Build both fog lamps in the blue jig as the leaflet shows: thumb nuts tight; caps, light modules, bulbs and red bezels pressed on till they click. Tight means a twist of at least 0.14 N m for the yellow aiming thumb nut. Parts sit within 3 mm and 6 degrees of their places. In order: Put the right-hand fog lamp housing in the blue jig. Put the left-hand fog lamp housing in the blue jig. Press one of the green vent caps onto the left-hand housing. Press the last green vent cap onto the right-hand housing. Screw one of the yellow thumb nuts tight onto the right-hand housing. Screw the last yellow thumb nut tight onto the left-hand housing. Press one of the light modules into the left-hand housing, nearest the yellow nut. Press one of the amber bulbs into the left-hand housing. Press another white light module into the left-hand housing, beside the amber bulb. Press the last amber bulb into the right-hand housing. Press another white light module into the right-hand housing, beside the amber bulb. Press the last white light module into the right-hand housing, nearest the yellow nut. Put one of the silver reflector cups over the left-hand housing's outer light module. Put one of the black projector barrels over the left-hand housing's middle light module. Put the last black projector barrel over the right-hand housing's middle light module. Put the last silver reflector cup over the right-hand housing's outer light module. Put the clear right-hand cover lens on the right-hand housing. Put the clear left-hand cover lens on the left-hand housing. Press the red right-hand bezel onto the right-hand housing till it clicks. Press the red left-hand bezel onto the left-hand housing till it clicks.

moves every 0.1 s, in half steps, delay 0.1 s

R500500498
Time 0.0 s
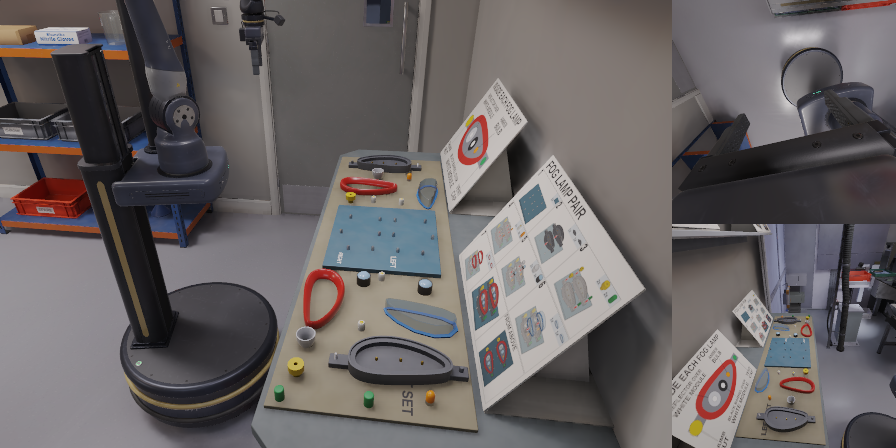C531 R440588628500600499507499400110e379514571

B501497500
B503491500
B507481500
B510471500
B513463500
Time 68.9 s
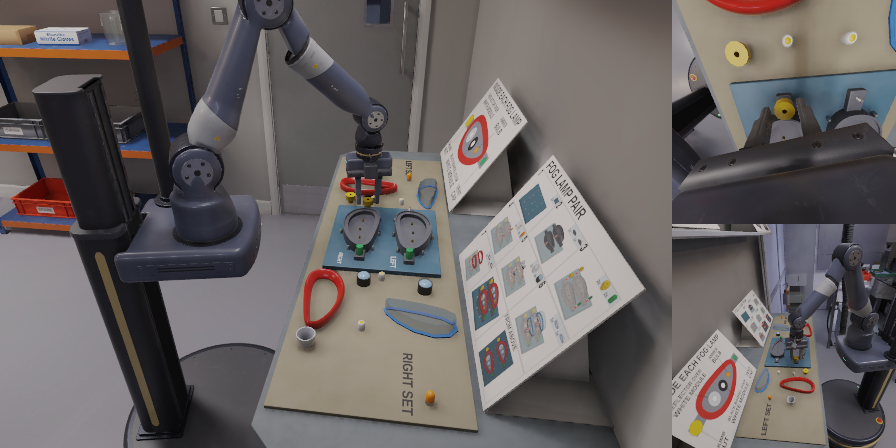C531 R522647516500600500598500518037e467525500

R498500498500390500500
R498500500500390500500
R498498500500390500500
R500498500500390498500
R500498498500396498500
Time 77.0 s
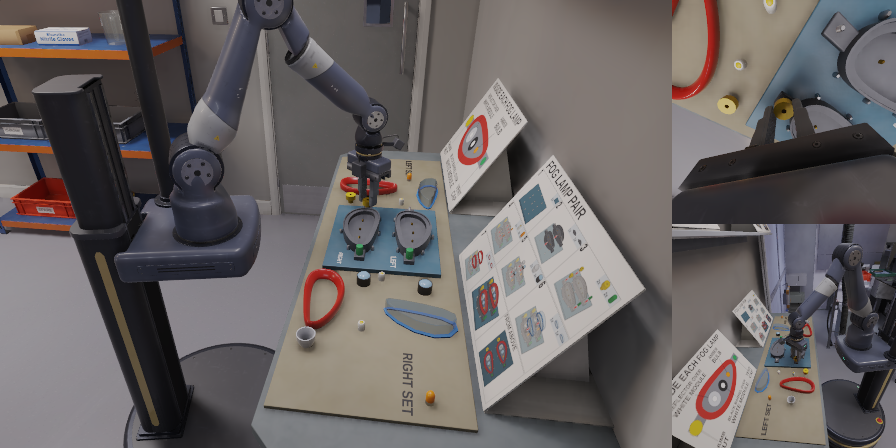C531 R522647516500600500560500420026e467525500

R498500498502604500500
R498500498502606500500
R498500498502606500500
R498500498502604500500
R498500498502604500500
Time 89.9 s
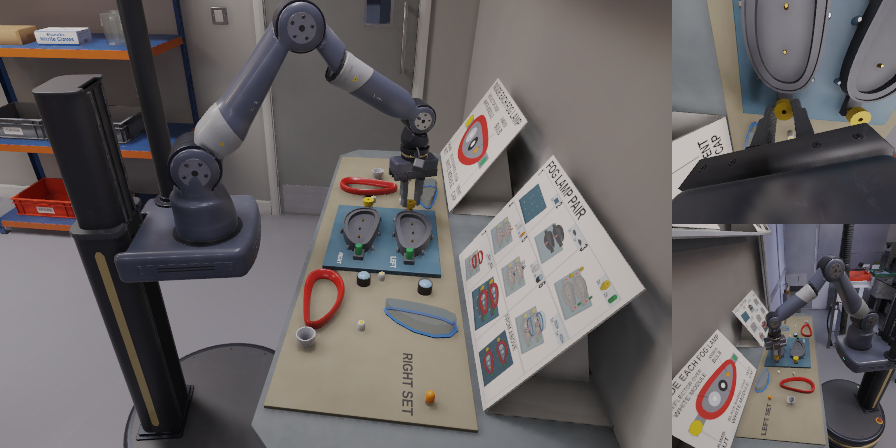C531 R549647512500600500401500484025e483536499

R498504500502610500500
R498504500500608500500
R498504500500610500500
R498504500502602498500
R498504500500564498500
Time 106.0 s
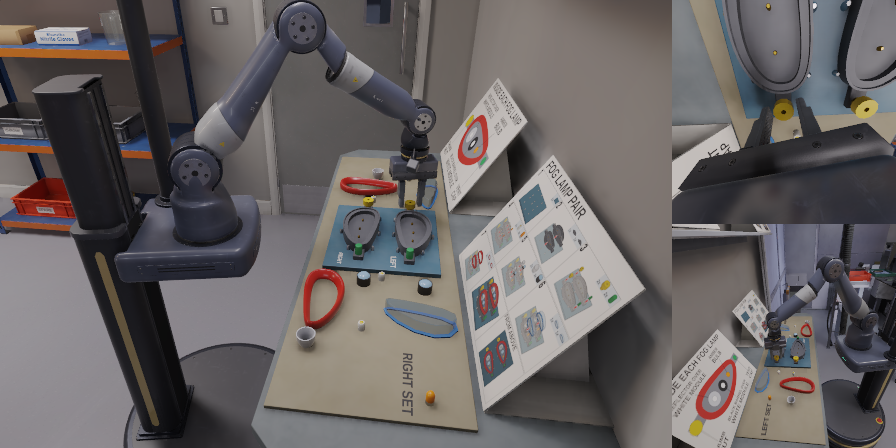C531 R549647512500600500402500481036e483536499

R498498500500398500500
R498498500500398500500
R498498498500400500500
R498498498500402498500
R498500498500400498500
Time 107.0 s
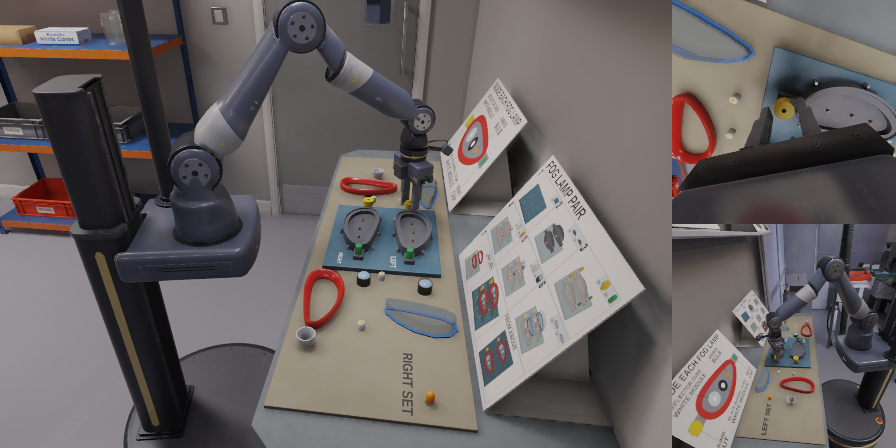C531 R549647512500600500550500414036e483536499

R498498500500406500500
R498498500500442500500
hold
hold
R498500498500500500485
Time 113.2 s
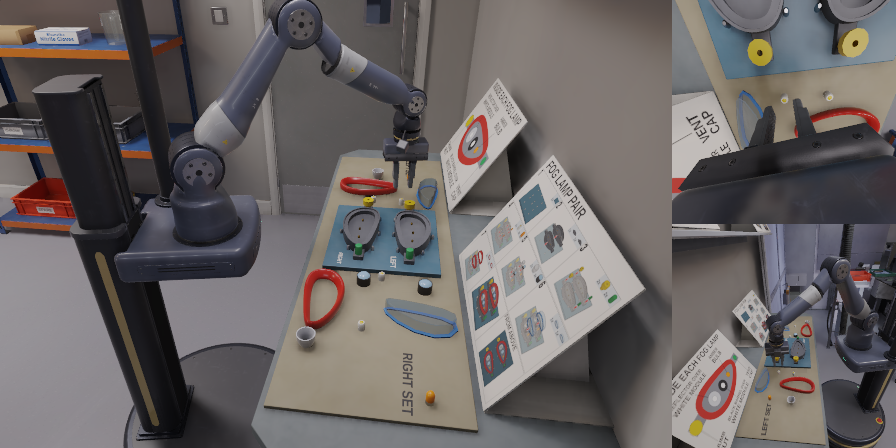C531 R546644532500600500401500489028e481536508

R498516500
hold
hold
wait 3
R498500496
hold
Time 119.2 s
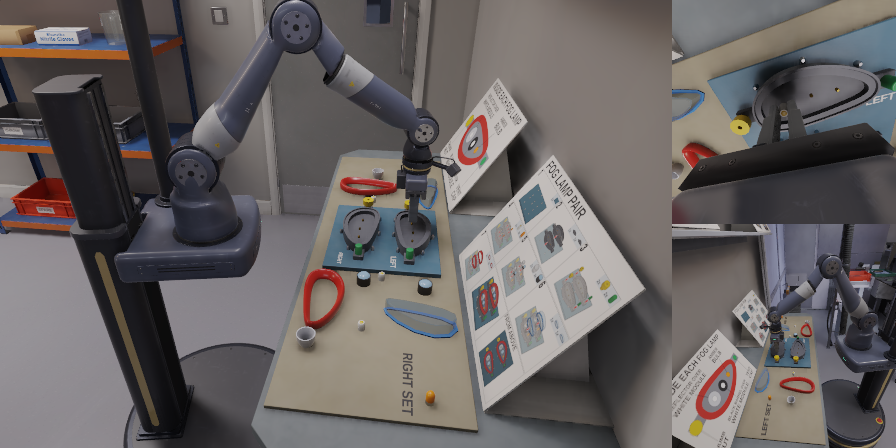C531 R548648495500600500486500401013e483535491

R498508498
R498512498
R498514500
R498518500
R498522500
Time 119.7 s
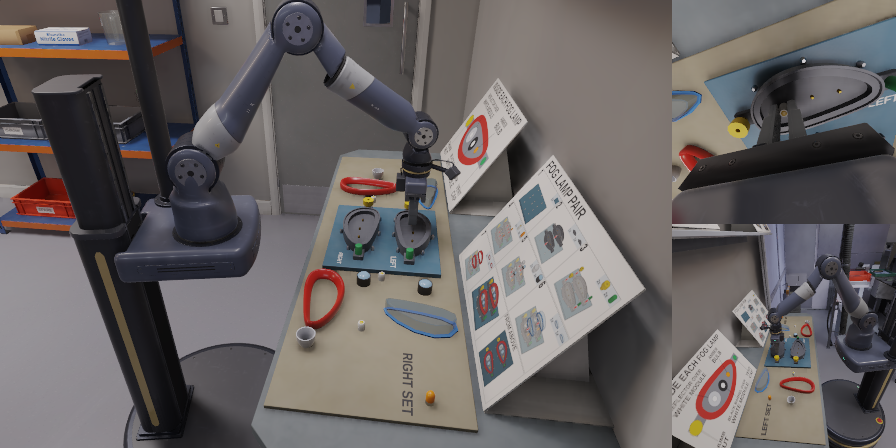C531 R548649495500600500486500401013e484535491

R498520500
hold
R498508500
R498500500
R498494500
R498490500
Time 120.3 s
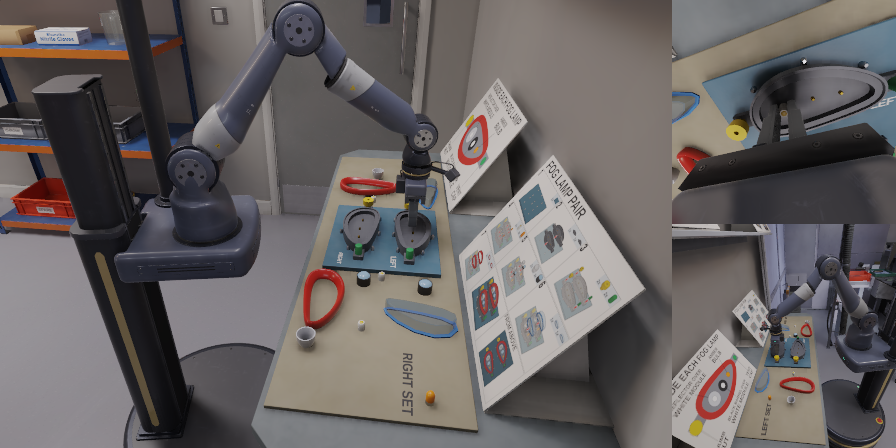C531 R548650495500600500486500401013e484536491

hold
hold
hold
hold
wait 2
R498502500
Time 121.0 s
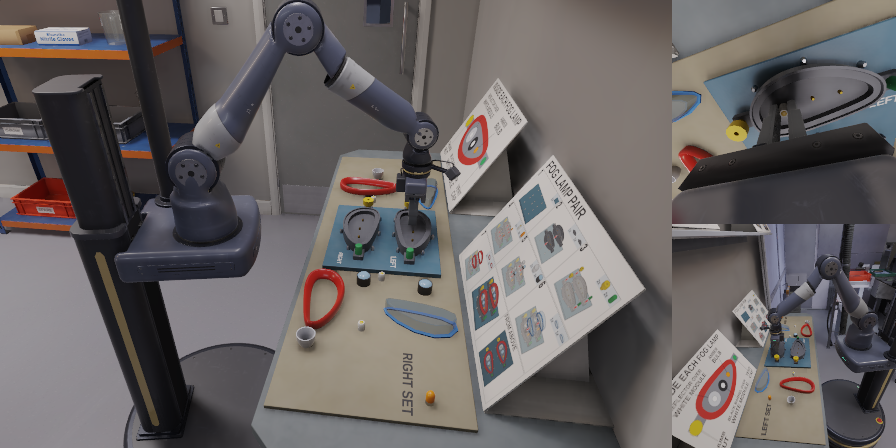C531 R548649495500600500486500401013e484535491

R498506500500500500510
R498504498500500500509
hold
hold
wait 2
R498486500
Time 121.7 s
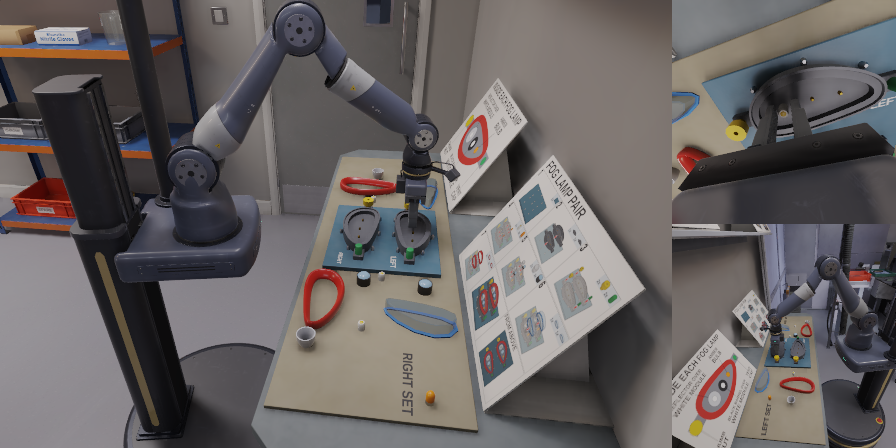C531 R548650495500600500486500401022e484536491

R498472502
R497458506
R500454514
R505468543500502500500
R507486575500504500506
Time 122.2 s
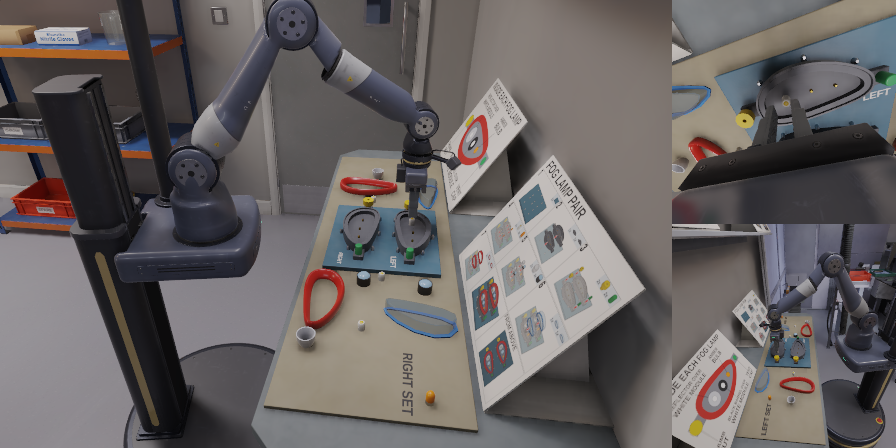C531 R548643497500600500486500401022e480533492

R510496604500506500500
R514498620500508500500
R515500627500508500500
R515500631502510500500
R513500626502510500500
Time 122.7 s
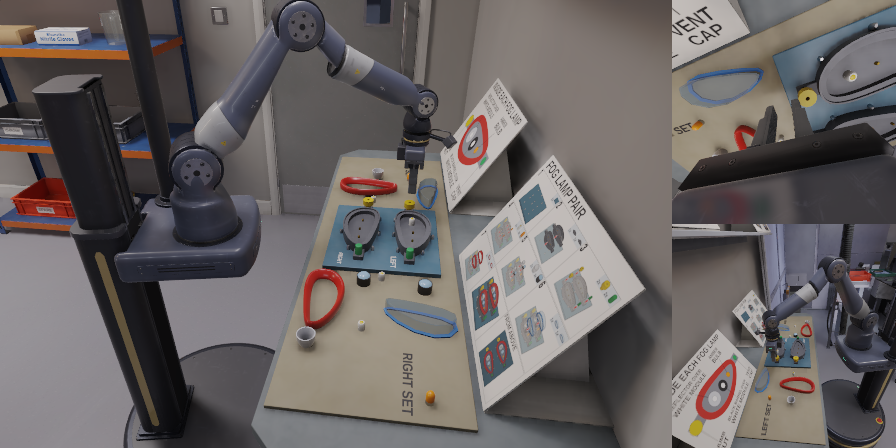C531 R552641525500600499481499402028e483537505

R513498626502510500500
R513498626502510500500
R514502624500508498500
R510516602500506498500
R508528573
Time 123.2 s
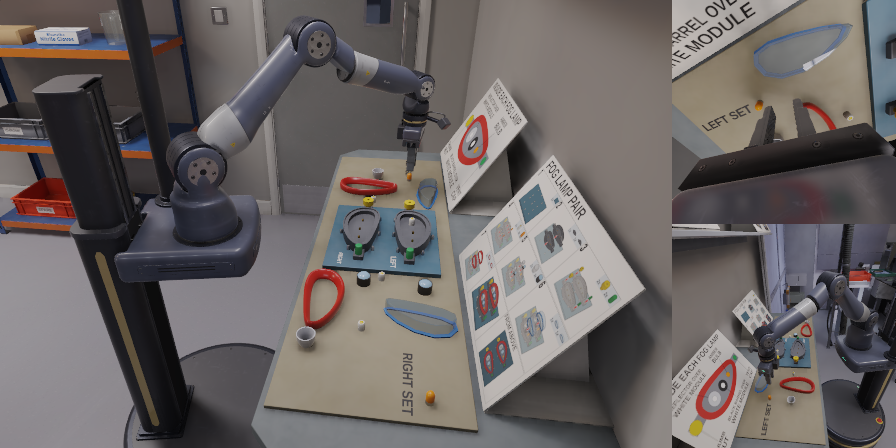C531 R556641560500600499472499404028e488549523

R506530539
R501526510
R498514498
R498504498
hold
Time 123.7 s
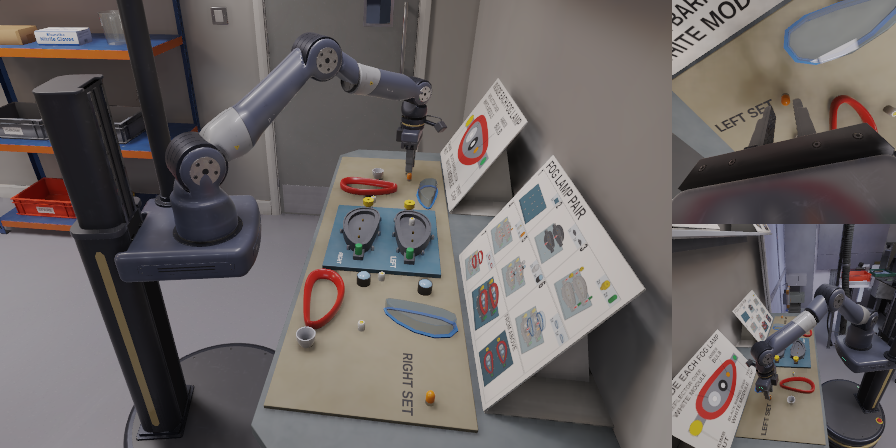C531 R557648571500600499470500405028e490557529

hold
hold
hold
hold
R498498496
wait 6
R497512494
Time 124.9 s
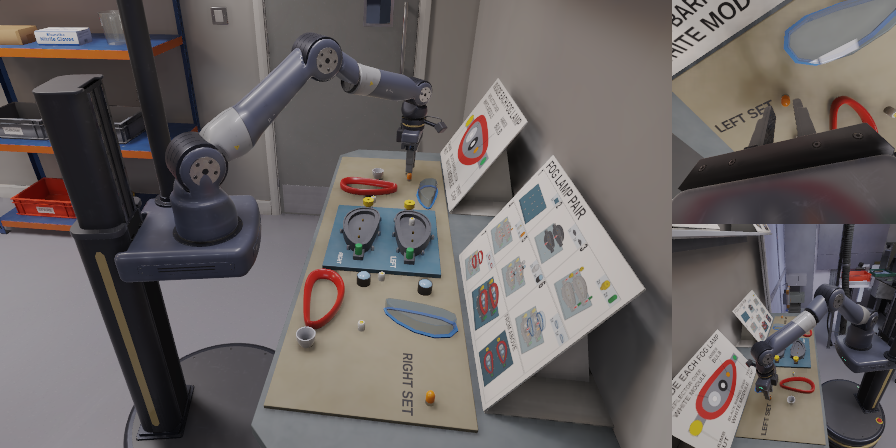C531 R557648570500600500470500405028e490557529

R497526492
R499534494
R498530498
R498516498
R498504498
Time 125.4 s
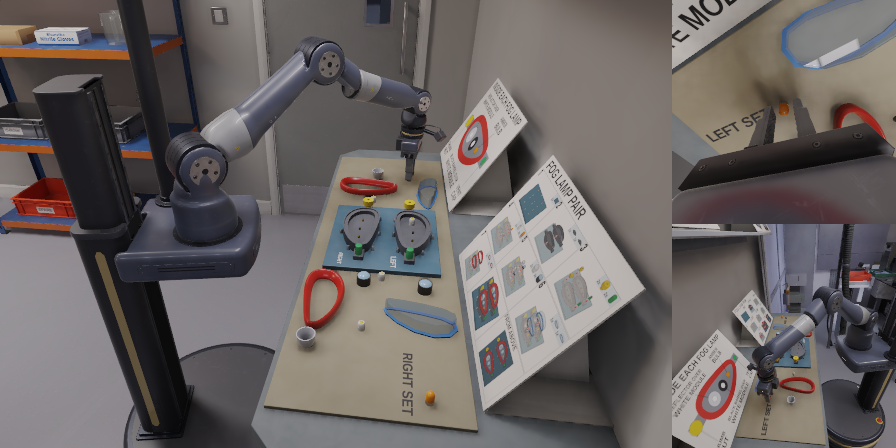C531 R557655570500600500470500405028e492560529

hold
R498498498500500500479
hold
hold
hold
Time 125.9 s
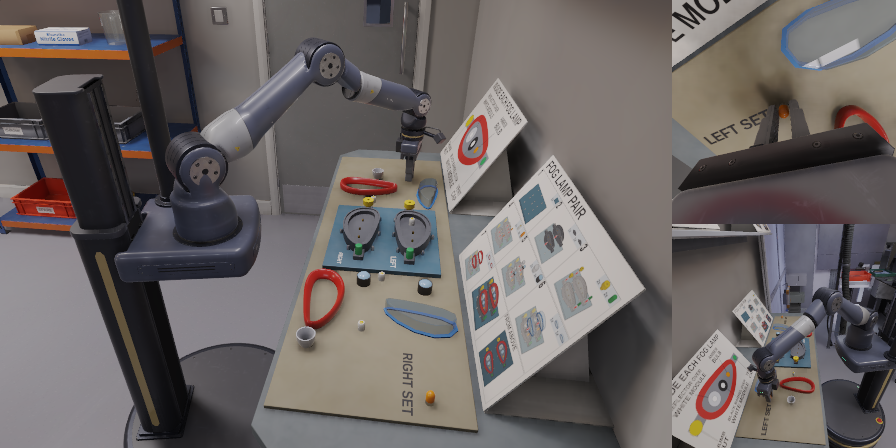C531 R557656570500600499470500405014e492560529

hold
hold
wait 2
R498484498
R498468496
R496446481
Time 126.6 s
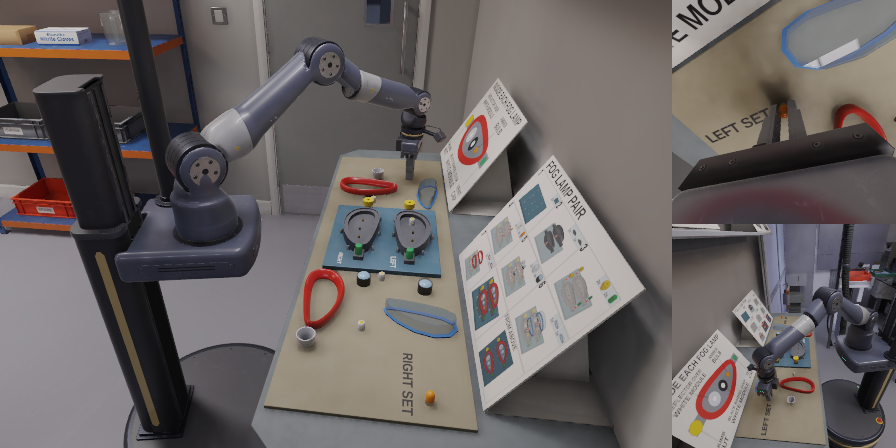C531 R557654570500600500470500405013e492560529

R492432461
R489438424
R484456391500502500500
R483476373
R481490369500502502500
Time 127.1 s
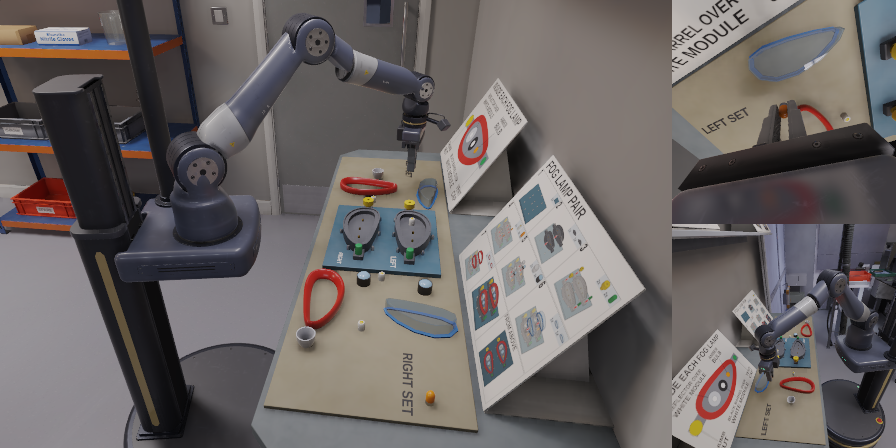C531 R555640551501600500470500405013e487546519

R481498369500502502500
R481498367500502500500
R481498367498502500500
R483498367498502500500
R483498369498502500500
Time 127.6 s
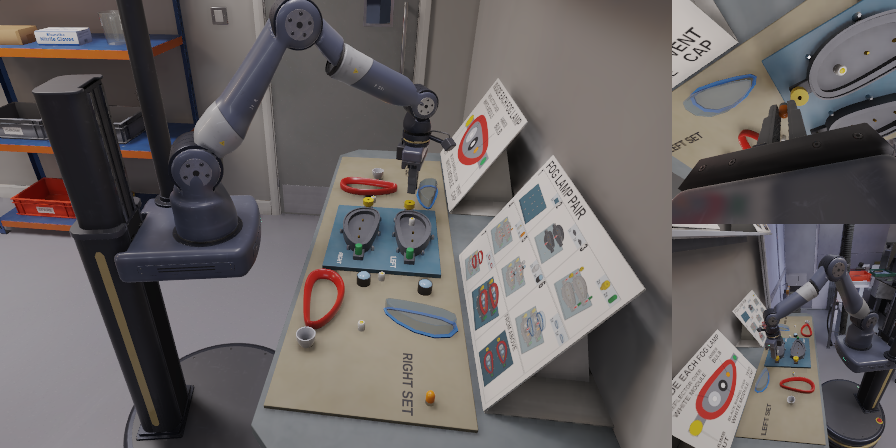C531 R550640515500600500468500405013e481535501

R481498369498504500500
R483498371
R484502381
R487514408
R491526439
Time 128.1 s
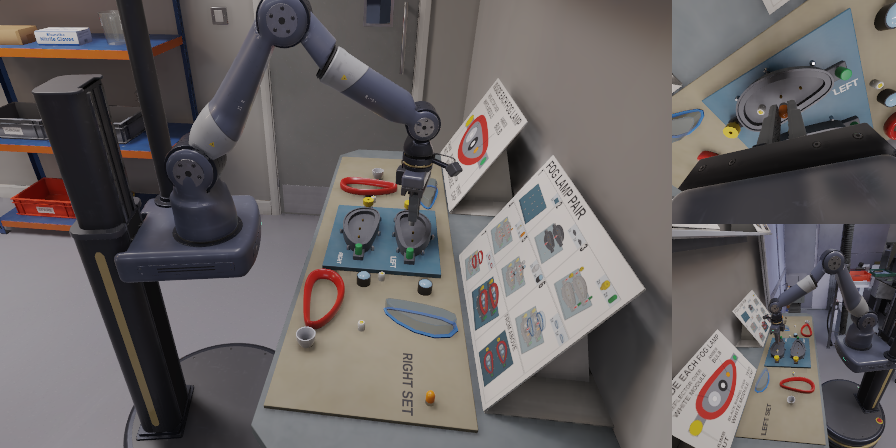C531 R546640482500600500466500406013e478531486

R496530469
R499528492
R498516500
R498504500
hold
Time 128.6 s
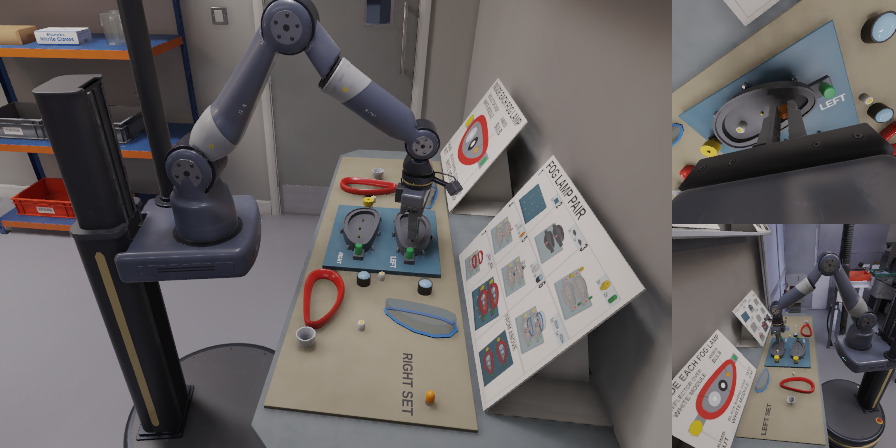C531 R545647476500600500466500406013e481533482

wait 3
R500500502
hold
R498498502
hold
hold
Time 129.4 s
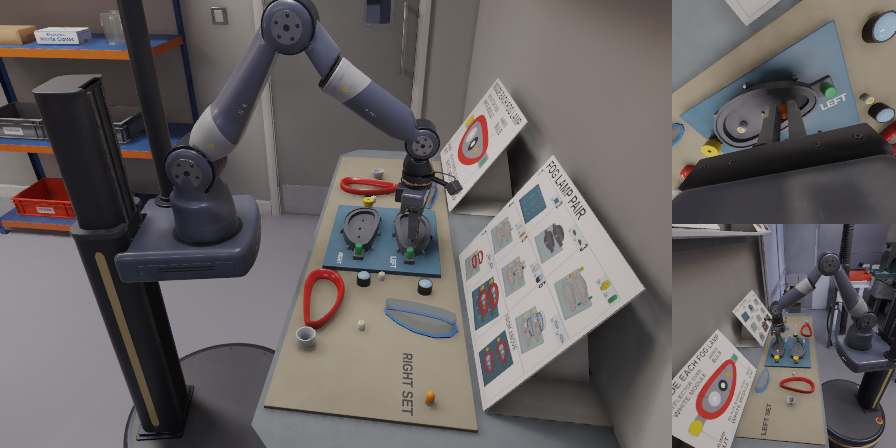C531 R545647476500600500466500406013e481533482

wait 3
R500502500
R500506500
R498508500
R498508500
R498510500
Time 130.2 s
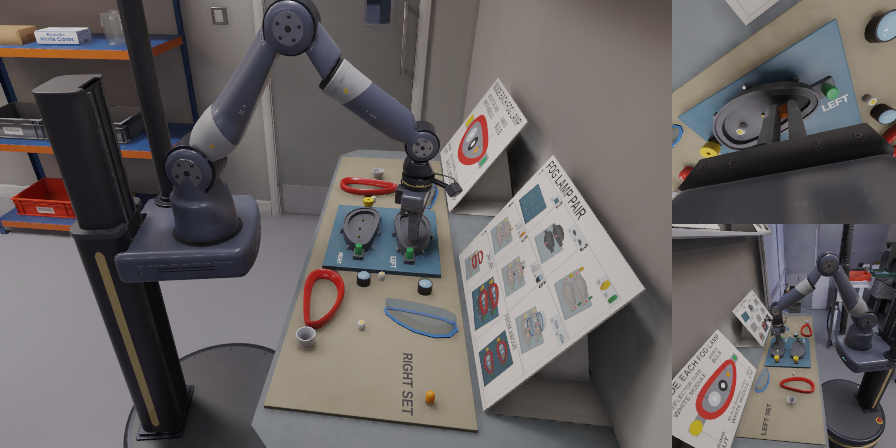C531 R545648476500600500466500406013e482534482

R498514500
R498518500
R498522500
R498520500
R498512500
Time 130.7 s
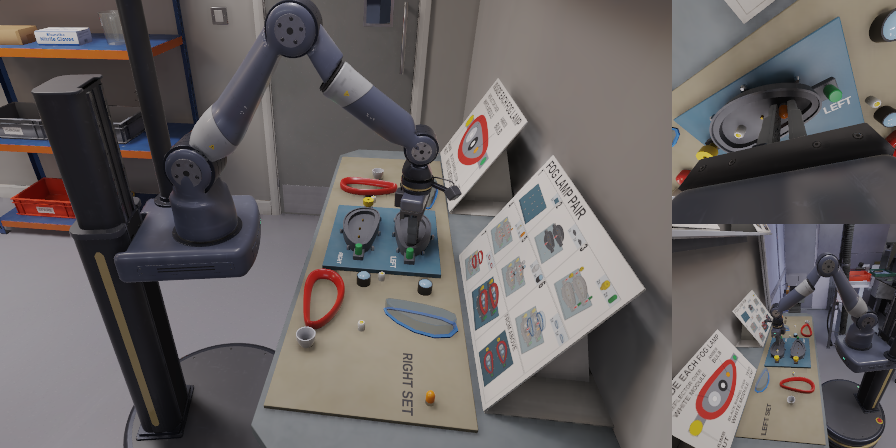C531 R545650476501600500466500406013e483535482

R498506500
R498500500
R498494500
R498490500
R498490500
hold
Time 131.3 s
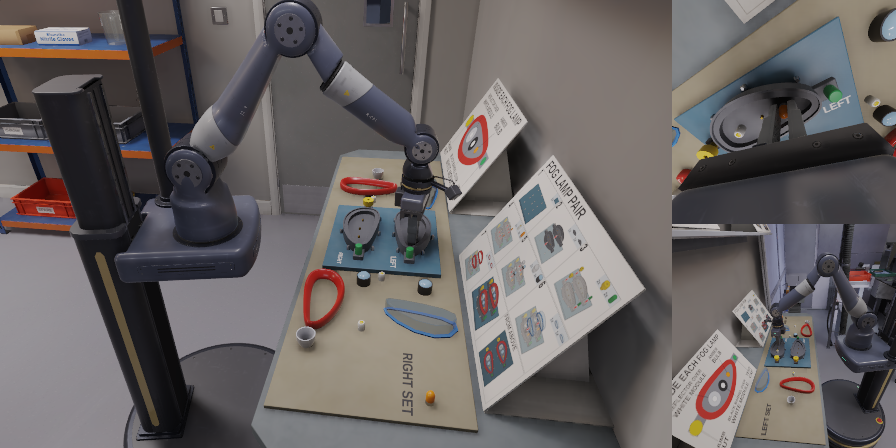C531 R545650477500600500466500406013e482534482

hold
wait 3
R498502500
R498508500500500500510
R498506500500500500508
hold
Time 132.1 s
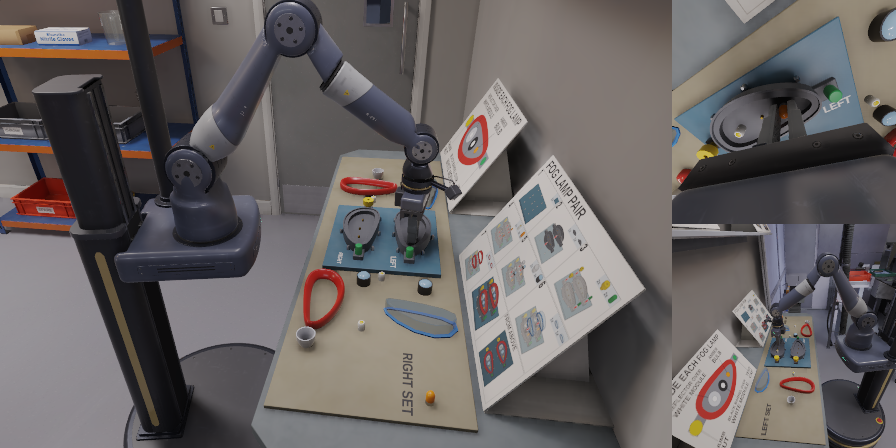C531 R545650477500600500466500406016e483535482

hold
hold
hold
R498476498
R498454498
R495454495500502500500
